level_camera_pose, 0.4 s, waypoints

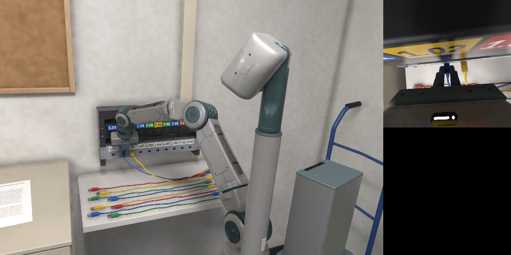R -284 529 1256, -16 90 40, 93 1 36, 13. Base. Camera 660, 2 30 96, 100 -5 0
R429632564484590540593501536013 B500500500

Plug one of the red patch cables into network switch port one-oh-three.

R429632564484590540593500537028
